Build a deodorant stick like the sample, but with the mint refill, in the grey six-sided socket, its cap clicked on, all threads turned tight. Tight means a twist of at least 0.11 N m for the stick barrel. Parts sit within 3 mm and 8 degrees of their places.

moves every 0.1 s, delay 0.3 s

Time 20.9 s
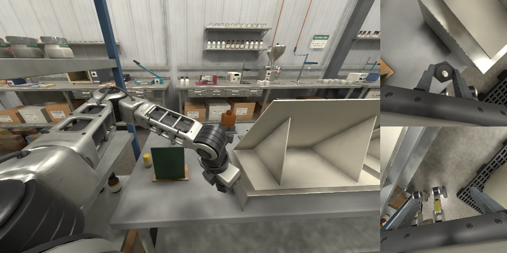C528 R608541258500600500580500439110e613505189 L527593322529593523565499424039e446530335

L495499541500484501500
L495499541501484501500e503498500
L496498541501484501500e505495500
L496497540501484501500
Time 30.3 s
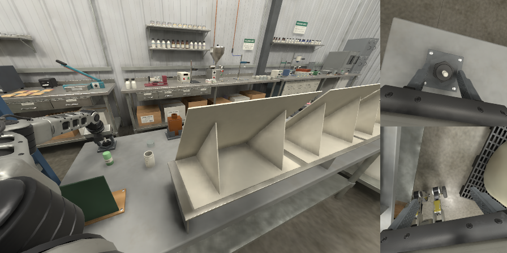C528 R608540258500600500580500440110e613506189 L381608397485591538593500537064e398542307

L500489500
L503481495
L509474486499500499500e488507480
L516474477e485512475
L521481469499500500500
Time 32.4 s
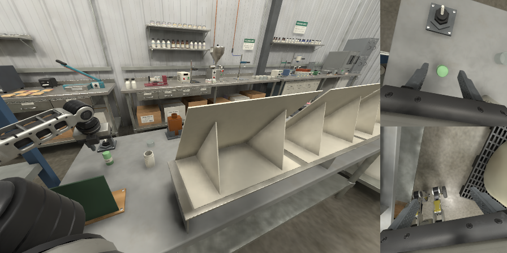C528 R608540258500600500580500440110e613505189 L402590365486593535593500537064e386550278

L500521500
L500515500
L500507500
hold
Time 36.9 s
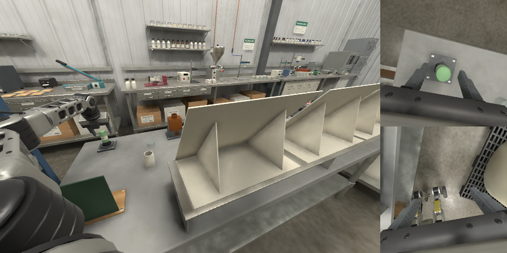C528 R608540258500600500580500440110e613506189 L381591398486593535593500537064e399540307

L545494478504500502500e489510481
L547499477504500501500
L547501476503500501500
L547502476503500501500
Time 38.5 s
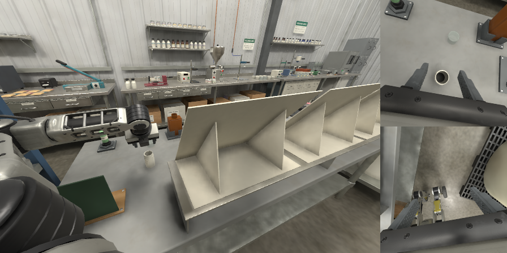C528 R608540258500600500580500440110e612506189 L451586364478581554593500537064e397541305

hold
L500506500
L500514500
L500522500
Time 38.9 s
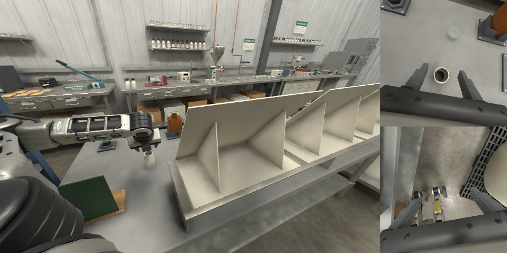C528 R608540258500600500580500440110e613506189 L452589363478581555593500537064e397541306

L500526500
L501522500
L500516500
L500508500
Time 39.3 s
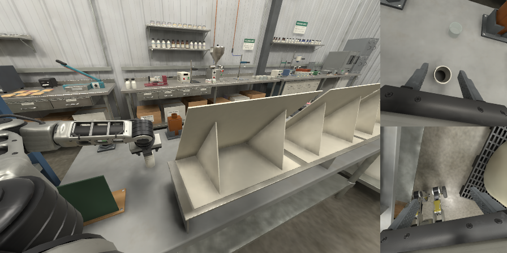C528 R608540258500600500580500440110e613506189 L452597363478581555593500537064e398541306

hold
hold
L500500500499500500460
L500500500499500500460
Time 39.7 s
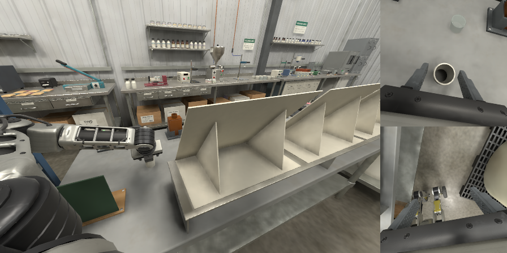C528 R608540258500600500580500440110e613506189 L452602363478581555593500537064e399541308

L500500500500500500460
L500500500500500500490
L500499500500500500490
L500490500500500500490
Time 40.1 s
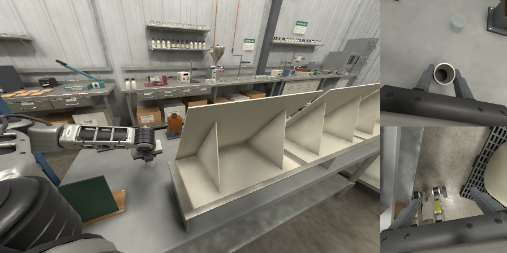C528 R608540258500600500580500440110e613506189 L452602363478581554593500537040e399541308

L499479500500499500500
L497470500499494499500
L494466502498489498500
L487468506497487497500
L478473510497486497500
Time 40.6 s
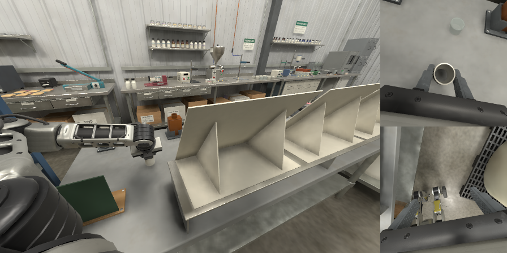C528 R608540258500600500580500440110e613506189 L452598363478581554593500537040e398541307

L471480513497485498500
L468486515497485499500
L466490516498485499500
L465493516499485499500
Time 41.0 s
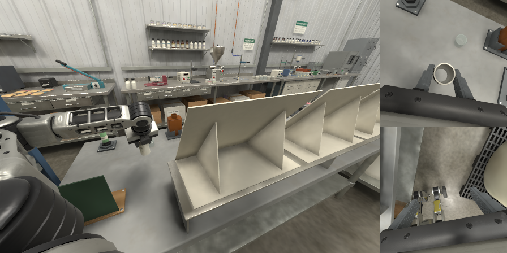C528 R608540258500600500580500440110e613506189 L446584366472584546584498554040e398540306

L465494516499485500500
L466494517499485500500
L466494517499485501500
L465494516499484501500
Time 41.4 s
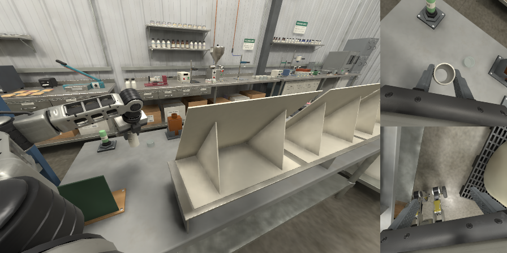C528 R608540258500600500580500440110e613506189 L431579372465587535569499572040e397540305

L465494516500484501500
L466494516500485502500
L465493516501486503500
L466493517501486503500
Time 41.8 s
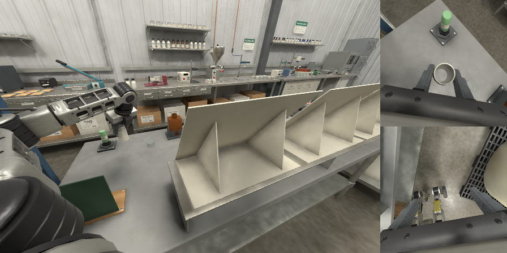C528 R608540258500600500580500440110e613506189 L416577380457587524550501586040e399539308

L466493517501485503500
Re500499500 L465493517501485504500e517491516
L465493517502486505500
L466492517503486505500
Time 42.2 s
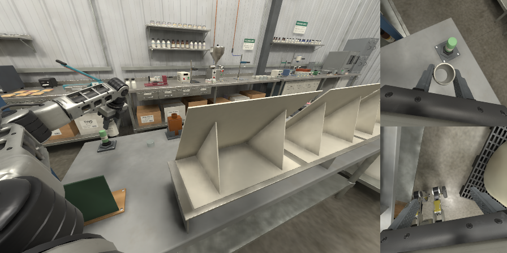C528 R608540258500600500580500440110e613506189 L400574387451586514529502596040e403538313

L472495514502488504500
L478495511501491504500
L488497507
L497499503501499501500
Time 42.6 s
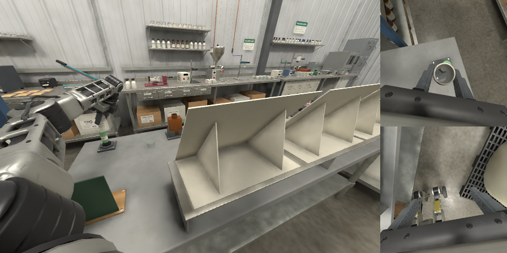C528 R608540258500600500580500440110e613506189 L385571394444583503507501600040e412535321

hold
hold
L500507500
L500515500
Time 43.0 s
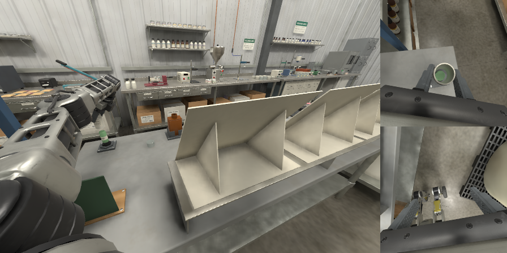C528 R608540258500600500580500440110e613506189 L379570397441581499498500600040e420533326

L500522500
L500526501
L500528501
L500528500
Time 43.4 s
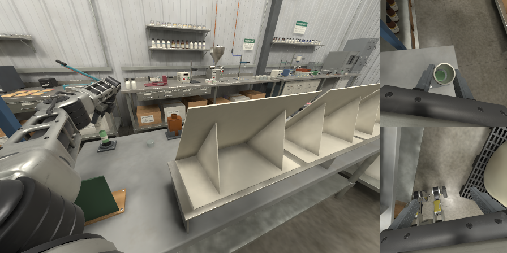C528 R608540258500600500580500440110e613506189 L379573397441581499498500600040e419534326

L500526499
L500524500500500499500
L500519500
L501513500
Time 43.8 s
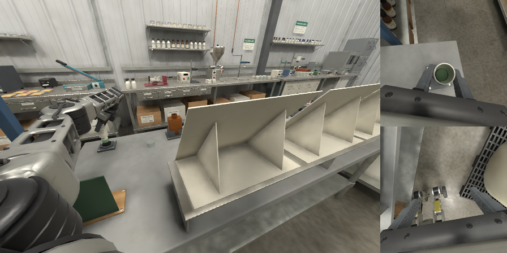C528 R608540258500600500580500440110e613506189 L379586397441581499498500600040e419539326

L501507500
hold
hold
L500502501500508500500
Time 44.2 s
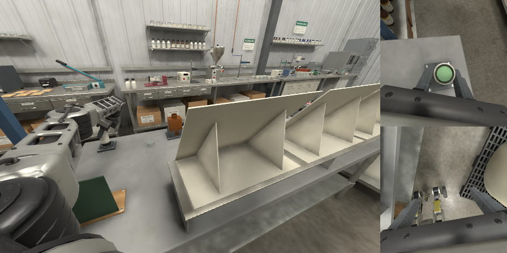C528 R608540258500600500580500440110e613506189 L379594397442581499498500600040e419542326

L500502502500516500500
L500502501500519499500
L500502501499519499500
L500502501499519500500
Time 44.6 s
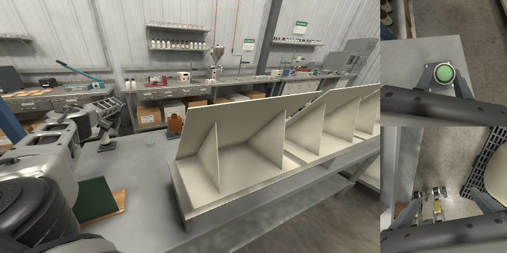C528 R608540258500600500580500440110e612506189 L379594397441581502503500600040e417542325

L500502501500519500500
L500502501500519500500
L500502501499519500500
L500502501499519500500
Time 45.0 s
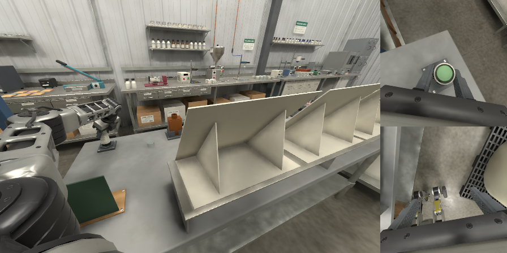C528 R608540258500600500580500440110e613506189 L379594398444581518531500595040e406541316

L500502501500519500500
L500502501500519500500
Re500500500 L501502501499519500500e490503486
L501502501499518500500
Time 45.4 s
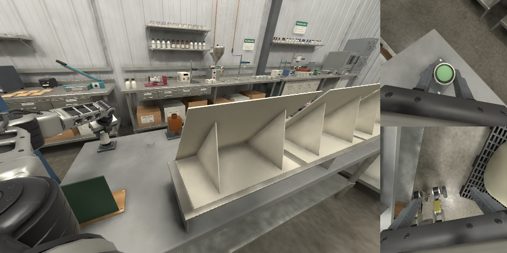C528 R608540258500600500580500440110e613506189 L379594398452581533556500583040e399540309

L501502501500518500500
L501502501500519500500
L501502501500519500500
L501502501500519500500
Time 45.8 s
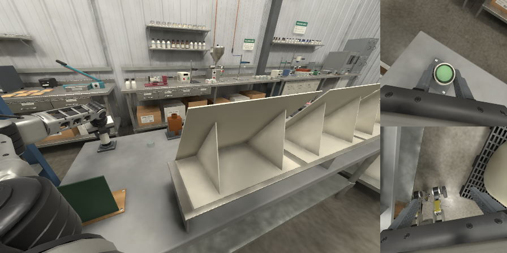C528 R608540258500600500580500440110e613506189 L380594398463581545577500564040e395540302

L501502501500519500500
L501502501500519500500
L501502500500519500500
L501502500500519501500
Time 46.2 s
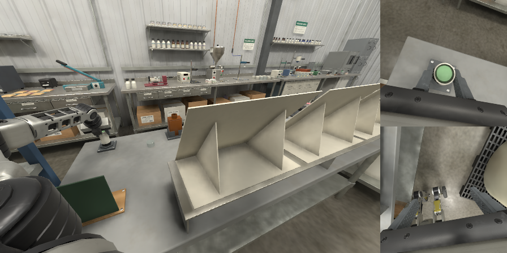C528 R608540258500600500580500440110e613506189 L380594399477581554592500540040e392540298

L501502500500519501500
L501502500500519500500
L501502500499519500500
L501502500499519501500
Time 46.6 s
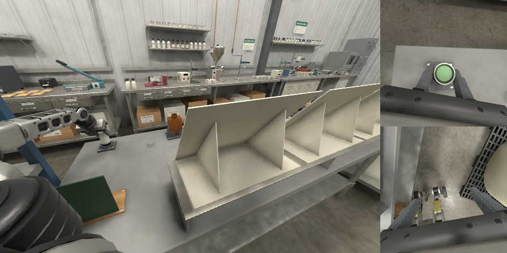C528 R608540258500600500580500440110e613506189 L381594399493581558599500512040e391541295

L501502500500519501500
L501502500500519500500
L501503500499519501500
L501503499500519501500
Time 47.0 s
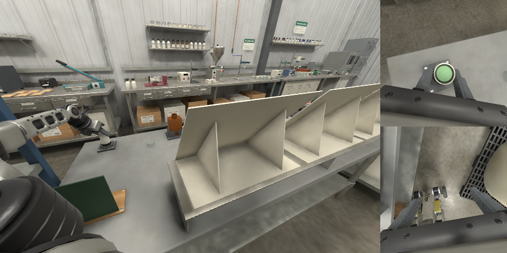C528 R608540258500600500580500440110e613506189 L381594399510581558599500484040e392542297

L501503499500517501500
L500502500500511501500
hold
hold
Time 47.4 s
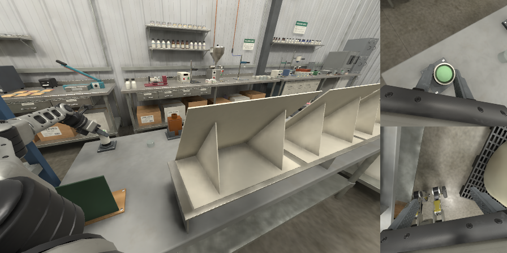C528 R608540258500600500580500440110e612506189 L382594399525581553590500457040e396542304

hold
L499501500500500500520
L499501500500499500500
L500501500499491500500
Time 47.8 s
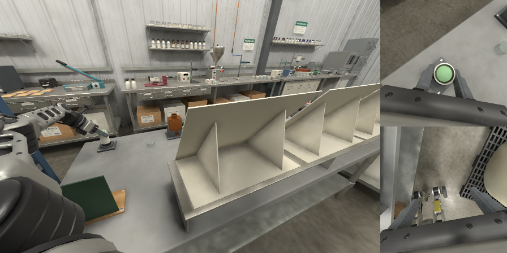C528 R608540258500600500580500440110e613506189 L382594399530581550586500449040e398541307

L499500500499481500500
L498499501500473501500e484506473
L498499501501468501500
L498498501501466500500
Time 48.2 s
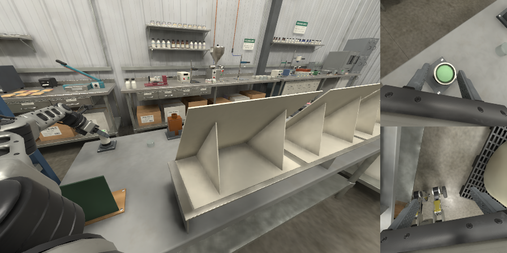C528 R608540258500600500580500440110e613506189 L382595398527581551589499454060e397542305

L498499500500465499500
L498500500500463499500
L498501500500462500500
L498500499500461500500
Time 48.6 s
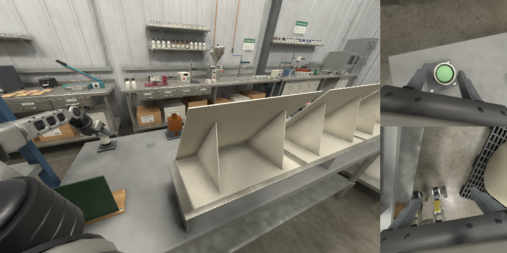C528 R608540258500600500580500440110e613506189 L381594399501581558600501497060e391542296

L497500498500460499500
L497500498501459500500
L498501498500459500500
L499500498500460500500
